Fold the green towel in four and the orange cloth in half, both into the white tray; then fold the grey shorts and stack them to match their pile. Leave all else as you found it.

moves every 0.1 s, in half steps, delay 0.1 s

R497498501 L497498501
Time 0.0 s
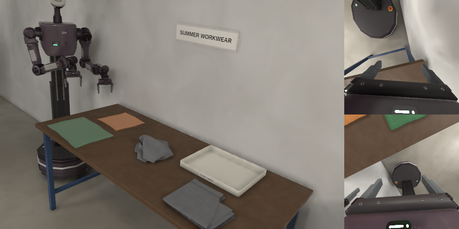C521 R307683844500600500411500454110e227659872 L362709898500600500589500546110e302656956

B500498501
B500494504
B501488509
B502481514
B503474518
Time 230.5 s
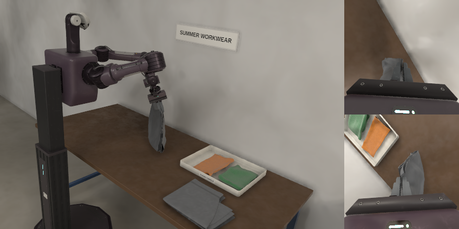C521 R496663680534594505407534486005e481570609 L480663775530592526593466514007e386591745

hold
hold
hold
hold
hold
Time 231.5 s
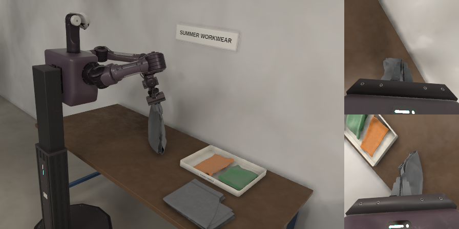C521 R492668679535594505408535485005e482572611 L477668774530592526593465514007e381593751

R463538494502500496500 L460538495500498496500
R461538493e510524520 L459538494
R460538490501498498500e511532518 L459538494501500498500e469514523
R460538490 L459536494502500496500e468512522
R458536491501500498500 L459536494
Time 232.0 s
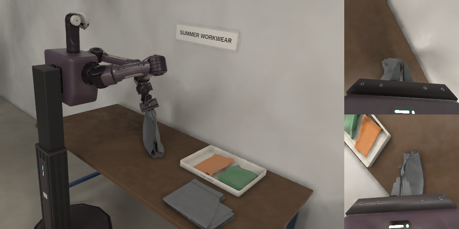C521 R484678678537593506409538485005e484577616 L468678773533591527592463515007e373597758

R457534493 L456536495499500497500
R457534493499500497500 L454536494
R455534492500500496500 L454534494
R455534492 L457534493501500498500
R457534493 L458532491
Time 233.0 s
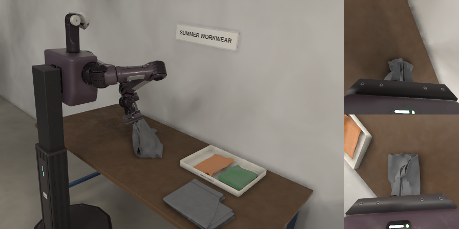C521 R460699674541591507410541485005e483591645 L444699769536589527590459515007e351606768

R456534491e476528566 L457534493501500498500
R458534491499500497500e469530567 L457534493
R457532493e469540556 L458532491499500497500e471510504
R458534491501500498500e470546546 L456534491499502497500e471506504
R457534489501500498500e466546544 L458532491502502496500
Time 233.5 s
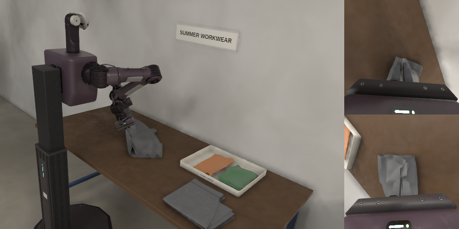C521 R449708673542590507411543485005e477599659 L434708768537589527589458515007e344609769

R457534489501500498500e460540548 L458532491
R458532491501500498500e454536547 L458534491501500498500
R458532491e448532546 L456534491
R456532491499500497500e442528550 L457532493499500497500
R456532491e439526547 L458532491
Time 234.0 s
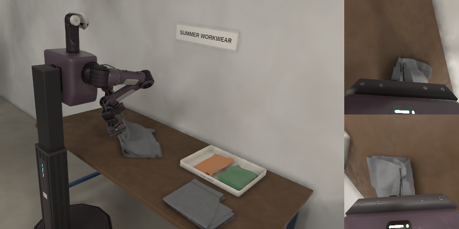C521 R438717671544590507412545486005e465610673 L422717766539588527589456514007e335612770

R456532491501500498500e439526540 L456534491501500498500
R459532490501500498495e444534527 L458532491
R460530490501500498500e456538515 L460530490501500498500
R465528490e464536507 L465526490
R471522491 L472520494501500498500
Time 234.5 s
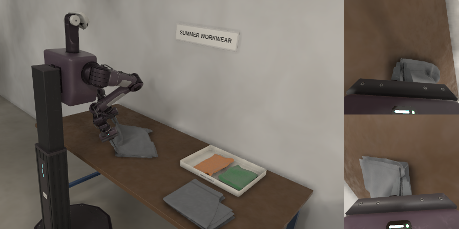C521 R425727669546588508413547486005e446622683 L409727764541587527588454514007e327615770

R479516493 L480516495e485514495
R489508495 L488508497e486512496
hold
hold
hold
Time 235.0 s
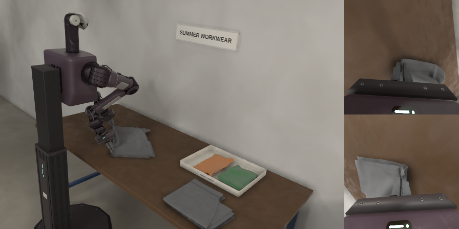C521 R422730668546588508413547486004e443625683 L405730763542587528587453514007e324617769

R499500497501500498500
hold
hold
hold
hold
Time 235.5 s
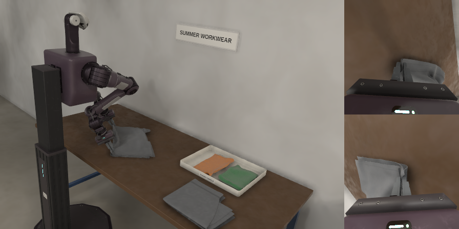C521 R421730668547588508413547486004e443625683 L405730763542587528587453514007e324617769

hold
R503500495 L503498497
R504500495 L506498496
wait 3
R499500497500500500522 L499500497500500500519
hold
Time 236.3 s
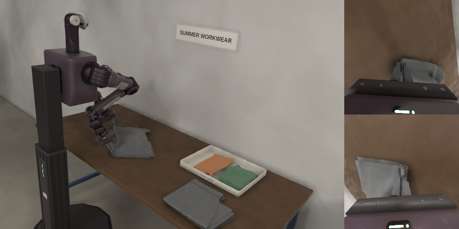C521 R422731668547588508413547486004e443625683 L406730763542587528587453514007e325618769

hold
hold
hold
hold
R499496497 L500494496
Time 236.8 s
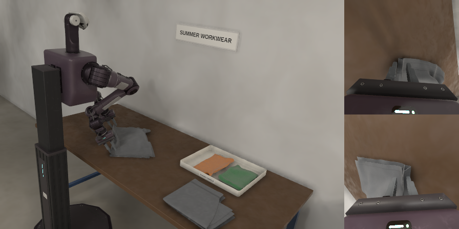C521 R422731667546588508413547486026e443625683 L406731763542587527587453514026e325618769

R495490496 L496490494
R495490496 L495488496
R497494497
hold
hold
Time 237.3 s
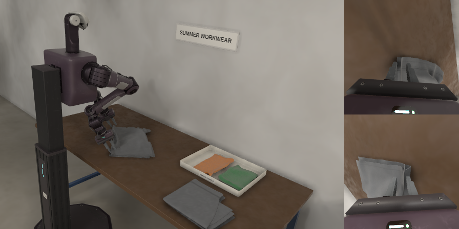C521 R421729667546588508413547486026e443625684 L405729763542587527587453514026e324617769

R495484497500500504500 L493488492
R488468497499500511500 L485474489
R486454496496500518500 L480464486
R491450496494500522503e575450471 L483460485
R508458497496500522500e586448452 L499464488498502508500
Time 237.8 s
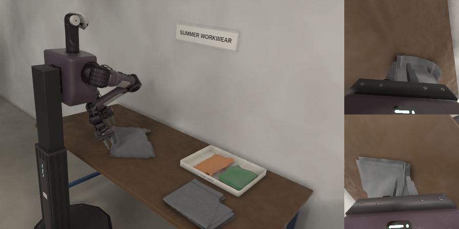C521 R419723667539592506409540485026e449619683 L403724761542587527587453514026e319614769

R527470499497498521506e592442439 L516470494495506515504
R553478505497496516500e595442418 L535478501494506517500
R571484509497498512505e599456391 L547484504494504517506
R577490509498498508500e591474370 L550488506495506515500
R578492507501496507504e575484361 L551490504496506514504
